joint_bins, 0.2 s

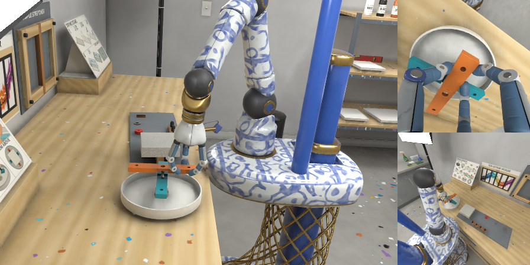R joints -27 11 25 123 -14 47 -29, 309 263 969, 8 -4 -100, -1 100 -4, 33, tips 0 -28 147, 18 13 144, -18 12 144. Torso joints 530. Base. Camera 357 1231 1475, -8 -92 -38, -100 5 8

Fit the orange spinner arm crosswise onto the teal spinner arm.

127 132 127 131 124 122 132 31 128 128 128 128 128 128 128 128 128 128 128 128 128
